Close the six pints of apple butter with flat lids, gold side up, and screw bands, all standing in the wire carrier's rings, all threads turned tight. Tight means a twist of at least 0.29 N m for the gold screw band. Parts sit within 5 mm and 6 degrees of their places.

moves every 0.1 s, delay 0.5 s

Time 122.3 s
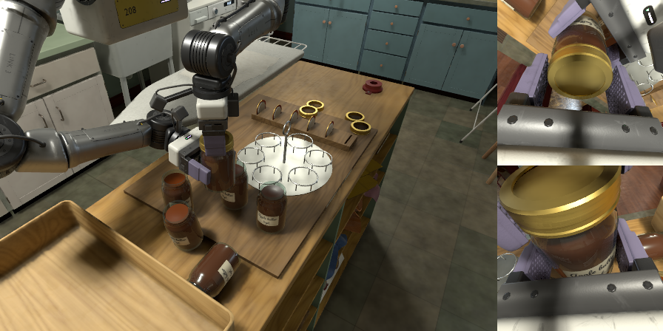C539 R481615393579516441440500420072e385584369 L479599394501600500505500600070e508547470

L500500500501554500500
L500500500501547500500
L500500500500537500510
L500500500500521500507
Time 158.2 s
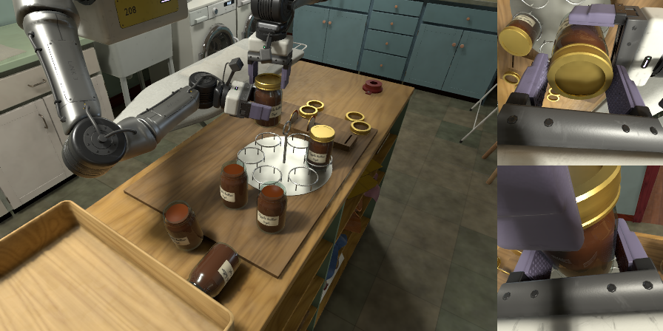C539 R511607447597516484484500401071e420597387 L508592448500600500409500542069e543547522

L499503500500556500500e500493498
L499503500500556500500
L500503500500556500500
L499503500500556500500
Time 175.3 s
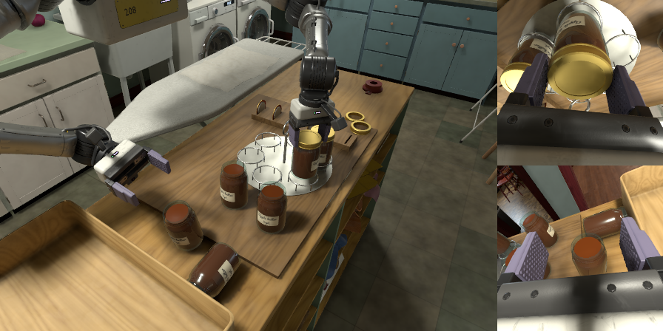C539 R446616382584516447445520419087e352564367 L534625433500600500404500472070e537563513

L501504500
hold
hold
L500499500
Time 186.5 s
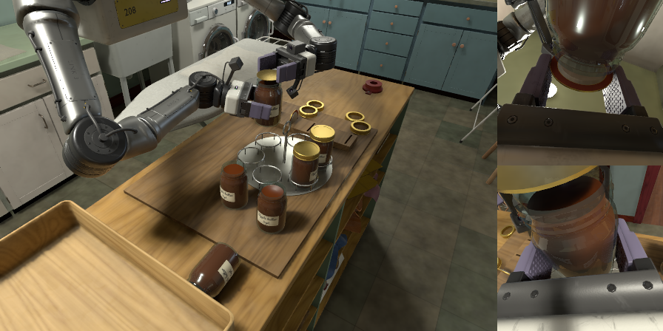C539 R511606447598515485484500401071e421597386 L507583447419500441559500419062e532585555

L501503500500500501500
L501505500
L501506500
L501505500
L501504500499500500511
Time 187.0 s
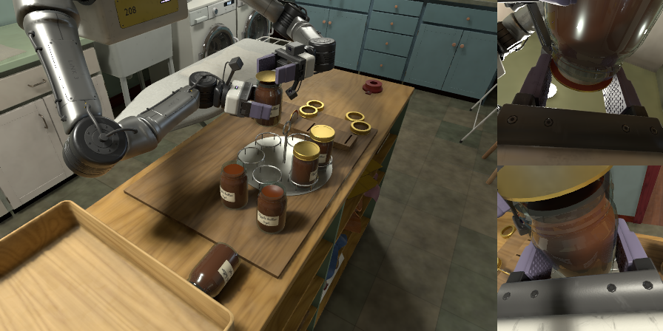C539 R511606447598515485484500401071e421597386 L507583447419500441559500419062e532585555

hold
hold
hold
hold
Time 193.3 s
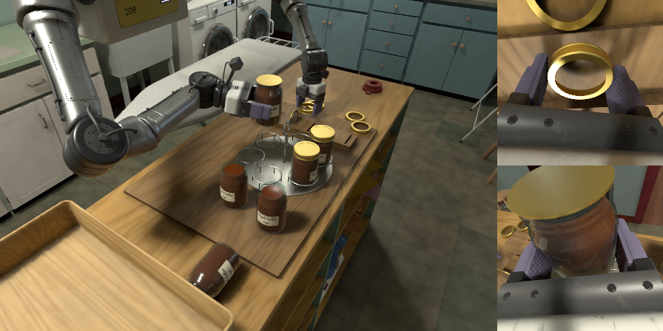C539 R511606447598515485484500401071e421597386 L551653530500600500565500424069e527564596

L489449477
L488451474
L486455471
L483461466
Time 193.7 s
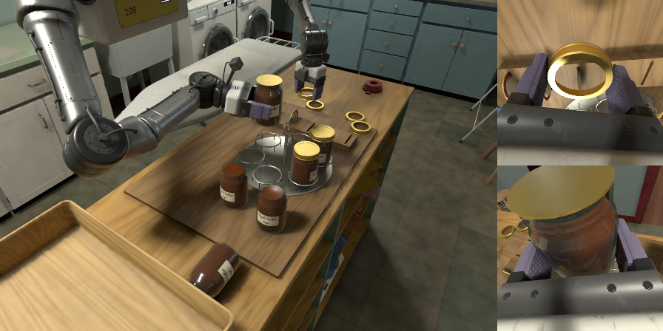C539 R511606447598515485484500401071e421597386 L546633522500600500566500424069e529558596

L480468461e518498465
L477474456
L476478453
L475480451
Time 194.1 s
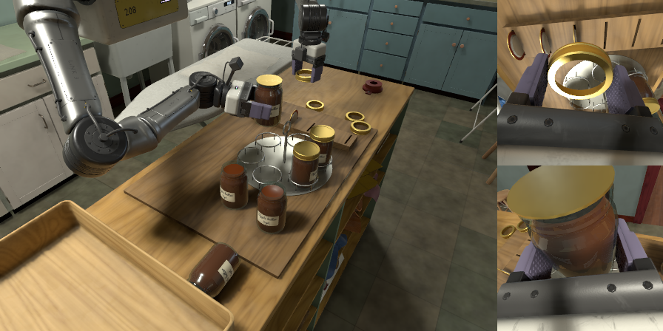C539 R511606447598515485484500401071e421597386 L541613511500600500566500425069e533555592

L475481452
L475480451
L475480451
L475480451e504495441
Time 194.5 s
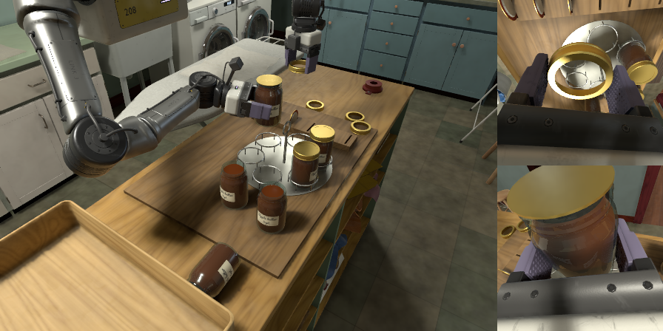C539 R511606447598515485484500401071e421597386 L533602496500600500566500424069e538555580

L476481452e501491443
L476482454e497491444
L478484457
L482490465
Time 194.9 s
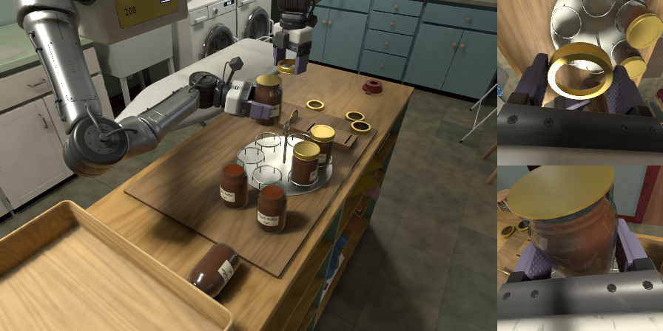C539 R511606447598515485484500401071e421597386 L523594476500600500566500424069e544557558

L487496475
L493501486
L498502494
L500502499
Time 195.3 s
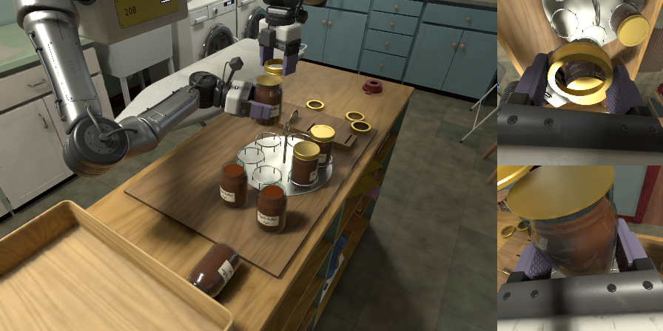C539 R511606447598515485484500401071e421597386 L512585455500600500566500424069e544553528

hold
hold
hold
L501503500
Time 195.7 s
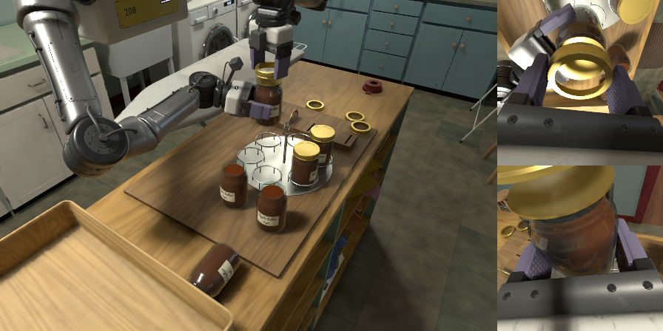C539 R511606447598515485484500401071e421597386 L508585447500600500566500425069e542553520

L501506500
L501509501
L501511501501500500500
L500511500
L500509499
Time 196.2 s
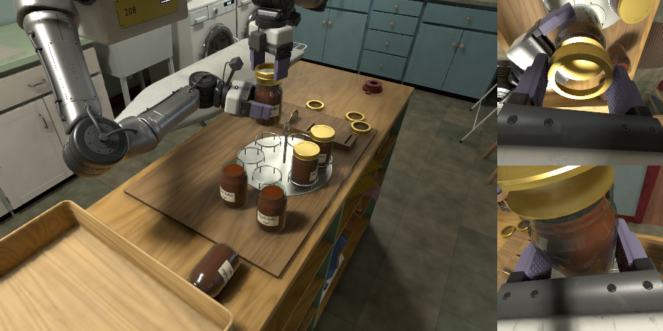C539 R511606447598515485484500401071e421597386 L508585447500600500566500424069e542554520

L500507500
L501505500
L501504500
hold
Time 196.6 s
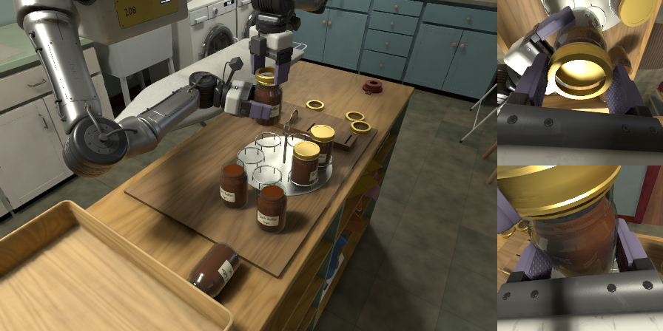C539 R511606447598515485484500401071e421597386 L508589448500600501566501425069e541556521

hold
L500502501500516500500
L500503501500534500500
L500503500500547500500
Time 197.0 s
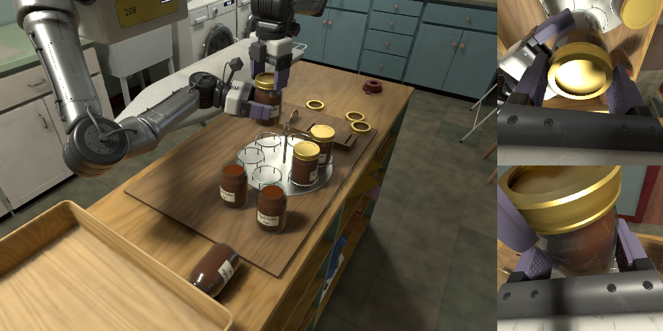C539 R511607447598516485484500401071e421597386 L508591448500600501566501424069e541557521

L500503500500553500500
L500503500500556500500e502491500
L500503500500556500500
L501503501500556500500
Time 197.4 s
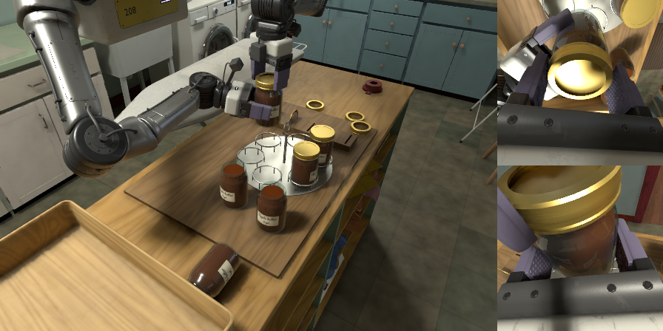C539 R511607447598516484484500401071e421597386 L508591448500600501554501416069e541556521

L500503500500556500500
L500503500500557500500
L500503500500557500500e501492499
L500503500500557500500
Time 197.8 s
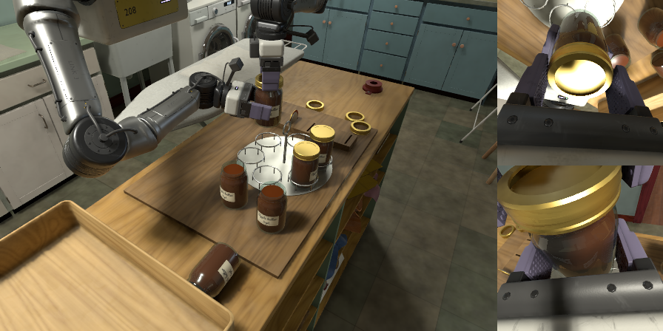C539 R511607447598516484484500401071e421597386 L508591447500600501483501402069e542553521

L501503500501557500500
L500504500501557500500
L500503500500556500500
L500503500500556500500
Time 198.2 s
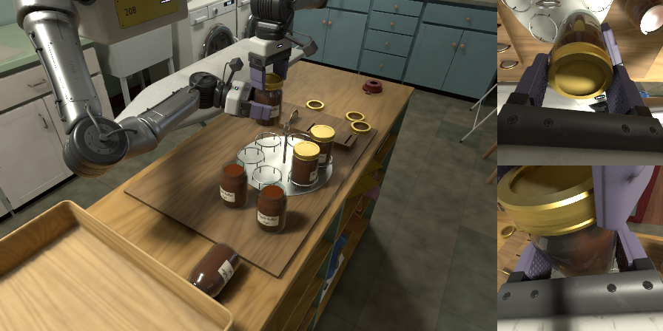C539 R511607447598515484484501401071e421597386 L508591448500600500424500435069e543551521

L500503500500557500500e501493500
L500503500500557500500
L500503500500557500500
L500504500500556500500
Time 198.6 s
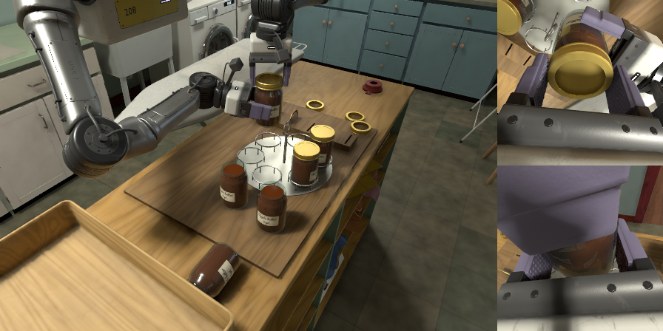C539 R511607447598515484484501401071e421597386 L508591448500600501401500510069e543548521

L500503500500556500500
L500503500500557500500
L500503500500557500500e500493498
L500503500500557500500
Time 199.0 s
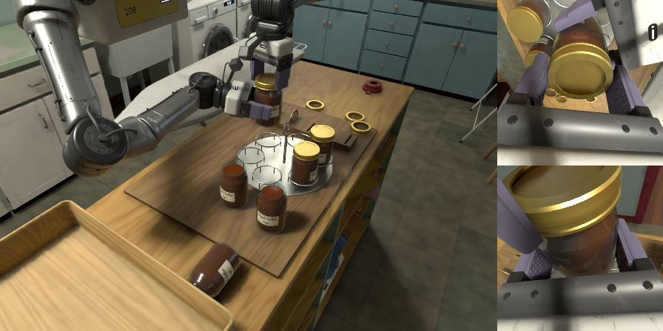C539 R511607447598515484484501401071e421597386 L508591448500600500446499584069e543545521

L500503500500556500500
L500503500500556500500
L499503501500557500500
L500503501500557500500
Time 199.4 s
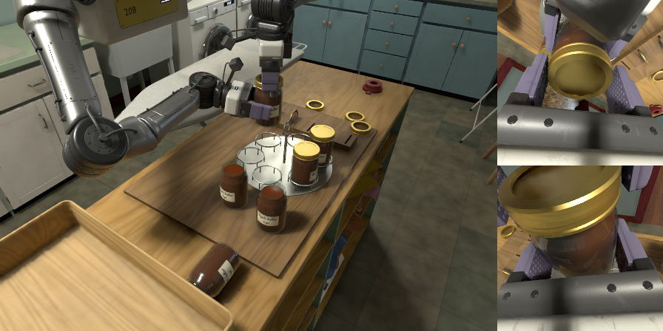C539 R511607447598515484484500401071e421597386 L508591448500600500522500597069e544544521

L500503501500555500500
L500503500501547500500
L500503500501537500510e500495498
L500503500500522500507
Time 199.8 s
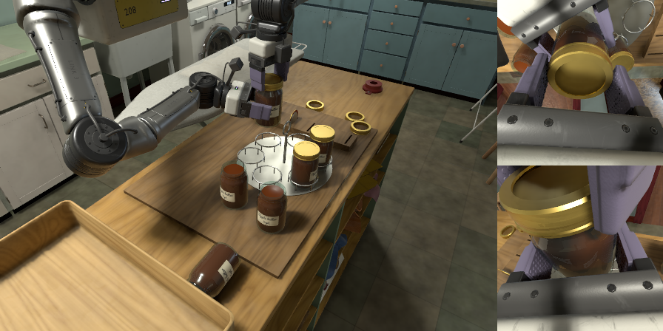C539 R511607447598515484484500401071e421597386 L508592447500600500585500552069e544542521

L500503501500509499500
hold
L500500500500498500500
L501499500500483500500
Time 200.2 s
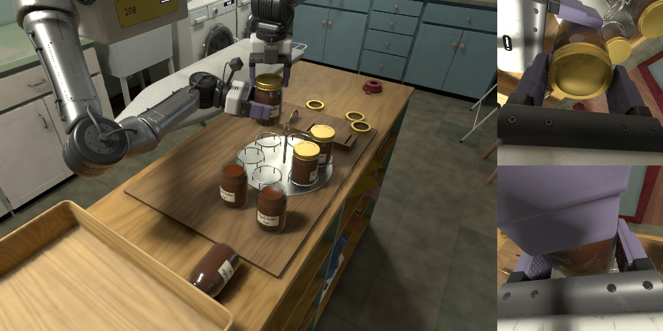C539 R511607447598515484484501401071e421597386 L508592447500600501599500484069e544541521

L501499500500467500500
L500500500500454500500
L500500500500447499500
L500499500500444499500
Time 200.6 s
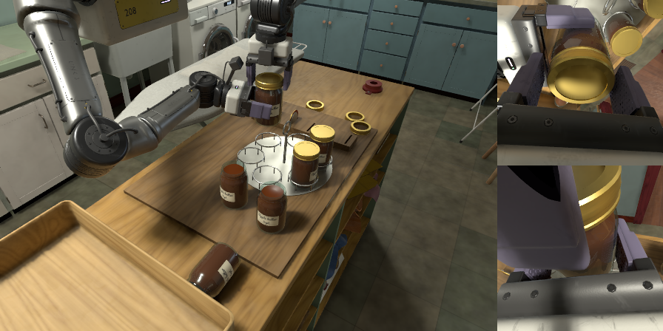C539 R511606447598515485484500401071e421597386 L508593448500600501596500471076e544540521

L500499499500444500500e500503501
L500500499500444500500
L501499500500444499500
L500499500500444499500
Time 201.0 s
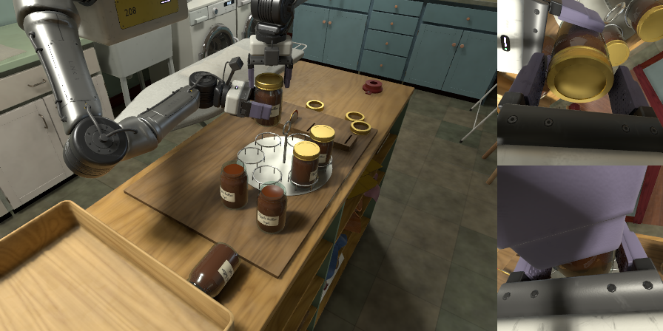C539 R511606447598515485484500401071e421597386 L508593448500600501598500520076e544542521

L500499500500443500500e500501500
L500500500500443500500
L501500500500444499500
L500500500500444499500
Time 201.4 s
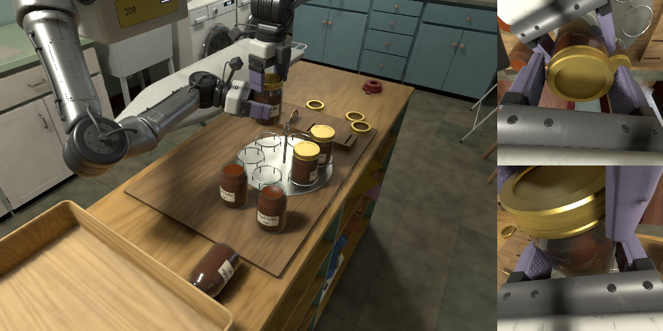C539 R511606447598515485484500401071e421597386 L508592448500600501553499585076e544544521

L500500499500444500500
L500499500500444500500
L500499500500444500500
L500499500500443499500e500503501
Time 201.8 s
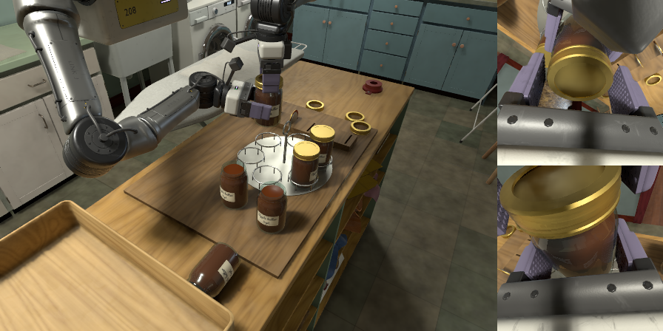C539 R511606447598515485484500401071e421597386 L508592448500600501475499597076e543545521

L501500500500443499500
L501500500500444499500
L500500500500444500500
L500499499499444500500e499504500
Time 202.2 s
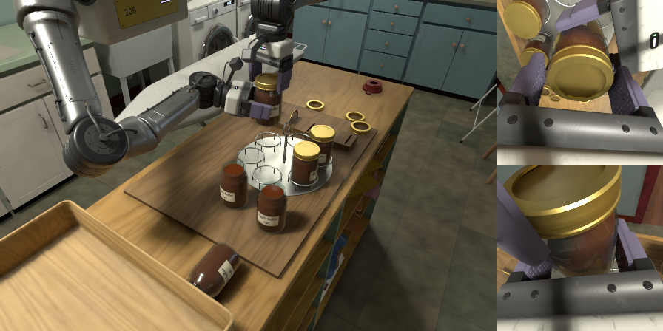C539 R511606447598515485484500401071e421597386 L508592448500600501413500550076e543548521

L500499500500444500500
L500499500500443500500
L500500500500443500500
L500500500500444499500
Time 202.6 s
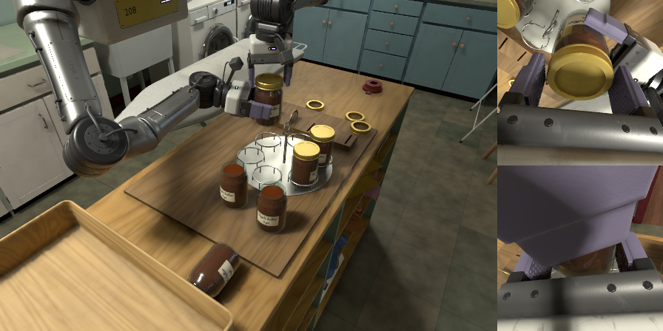C539 R511606447598515485484500401071e421597386 L508592448500600501404501472076e543550521

L501500500500444499500e499505500
L500499499500444499500
L501499500500445500500
L500500500500452500500
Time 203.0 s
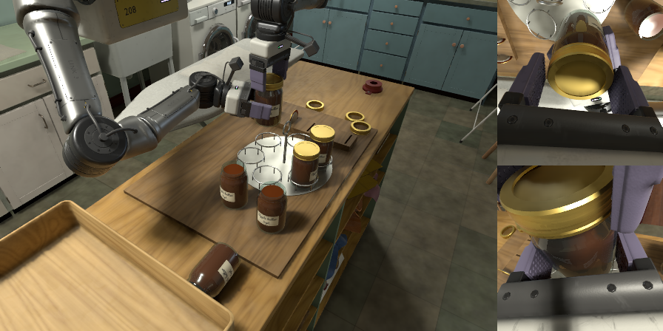C539 R511606447598515485484500401071e421597386 L508591448500600501455500411076e542553521

L500500500500463500500
L500500500500479499500
hold
L500500500500499500500
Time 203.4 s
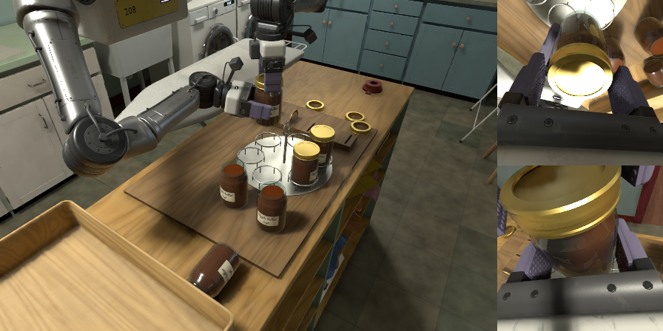C539 R511606447598515485484500401071e421597386 L508591448500600501532501405076e542555521

L500500499500500500480
hold
hold
hold
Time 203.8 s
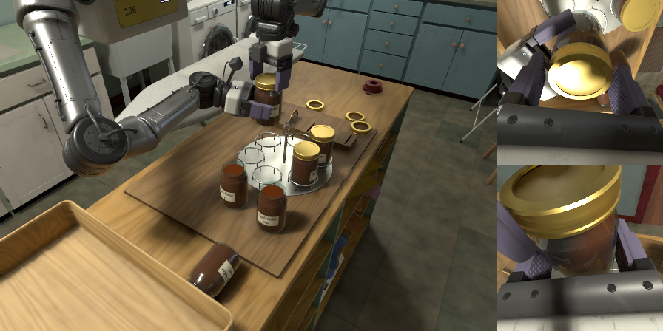C539 R511606447598515485484500401071e421597386 L508591448500600501570500429076e541557521

hold
hold
hold
hold
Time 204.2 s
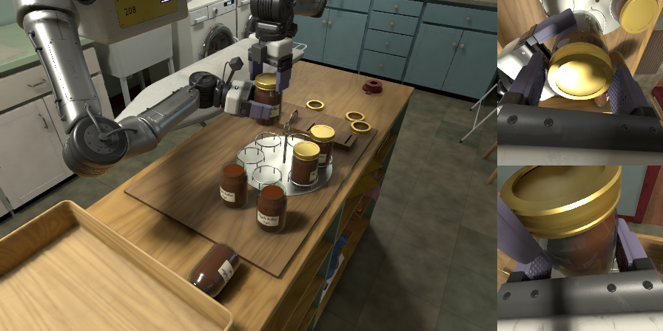C539 R511606447598515485484500401071e421597386 L508592448500600501570500429072e541557521

L500500500500517501500
L500500500500535501500e503492502
L500499500500547501500
L501499500500552500500
L500500500500555500500
L500500500500556501500
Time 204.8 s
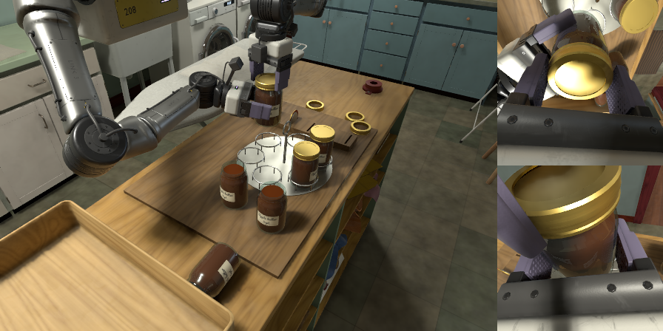C539 R511606447598515484484500401071e421597386 L508592448500600501570500429070e541557521

L500500500501556501500
R500499500499500499500 L501500500501556500500e502490500
L501500500500556500500
R500499500 L501500500501556500500
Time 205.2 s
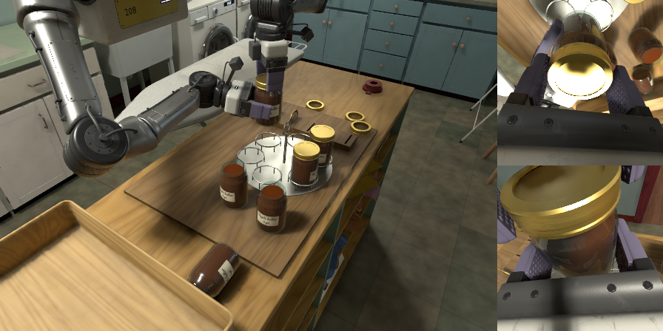C539 R511606447598516484484500401071e421597386 L508591448500600501518500402070e542554521

L501499500501556500500
L500499500501556500500
L500500500501556500500
L500500500501557500500e501491498
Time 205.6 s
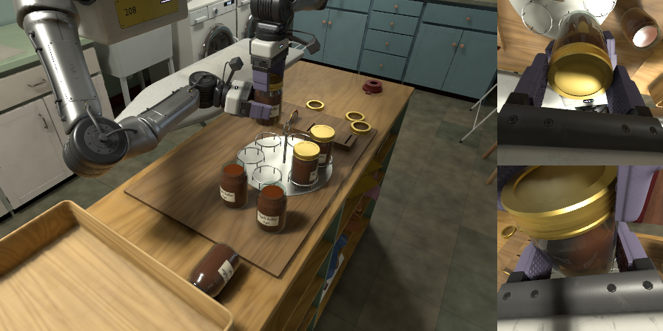C539 R511606447598515484484501401071e421597386 L508592448500600500434500425070e543551522

L501500499500557500500
L501499500500556500500
L500499500500556500500
L500499500500556500500
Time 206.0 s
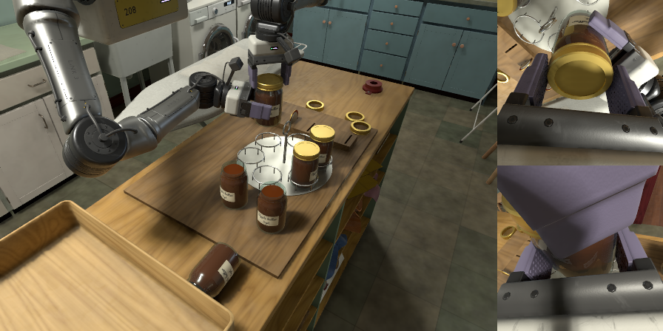C539 R511606447598515484484500401071e421597386 L508592448500600500400500495070e543549521

L500500500500556500500
L500500500500556500500e501492500
L500499500501557500500
L500499500501557500500
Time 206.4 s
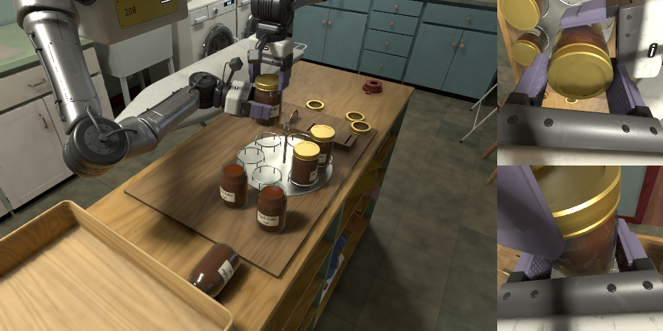C539 R511606447598515484484500401071e421597386 L508592448500600500427500569070e543546521

L500500500500556500500
L501500500500556501500
L501499500501556500500
L501499500501558500500
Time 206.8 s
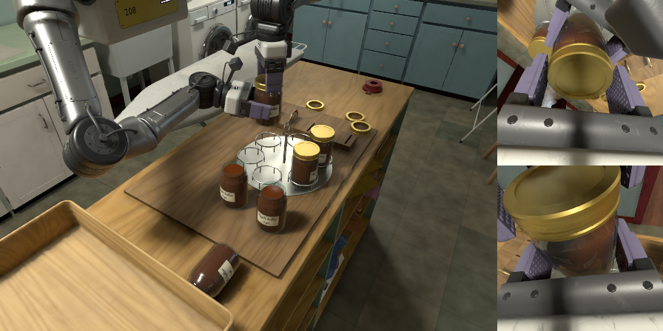C539 R511606447598515484484500401071e421597386 L508592448500600500499500600070e544544521

L500500500500559500500e500492498
R500499501500496500500 L500500500500558500500
L500500501500547500500
R500498501500495500500 L500500501500534500500
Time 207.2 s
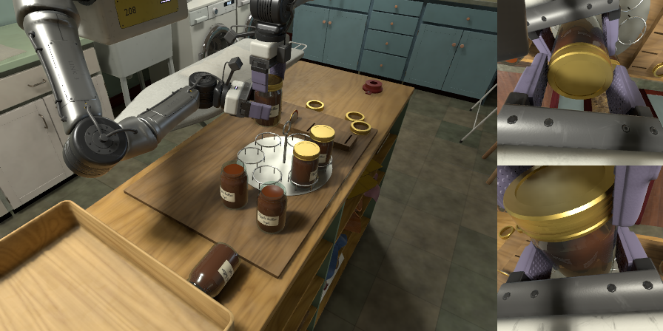C539 R511607447597515483483500401071e421597387 L508592448500600500570500571070e544543521

L500500500500517500500
R501498501500495500500
L500500500500504499500
R501498501500495500500 L500500499
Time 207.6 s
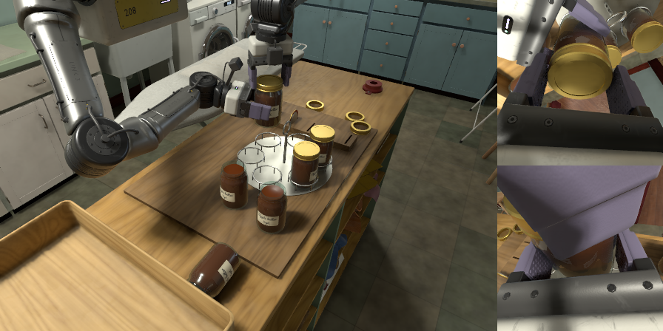C539 R511607447597515482482500402071e421598387 L508592448500600500600500502070e544541521

R500499501500496500500
hold
L500500500500503500500
hold
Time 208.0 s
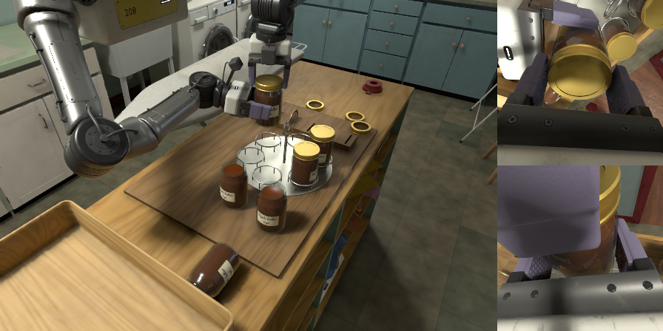C539 R511607447597515483483500401071e421597386 L508592448500600500599500484070e544541521

L500500500500504500500
L500500500500510500500
L500500500500515500500
L500500500500512500500
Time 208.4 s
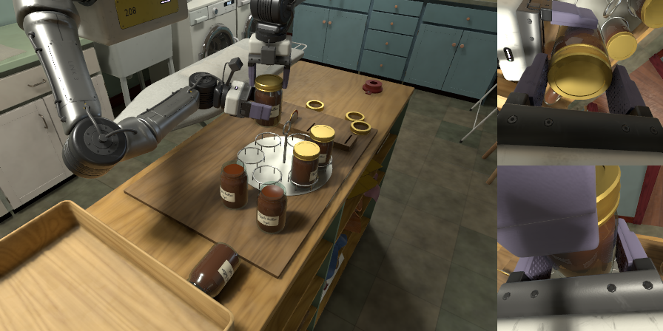C539 R511607447598515484484500401071e420597386 L508592448500600500599500483070e544541521

hold
L500500500500503500500
hold
hold
R501498500500499500500 L501500500500501500510
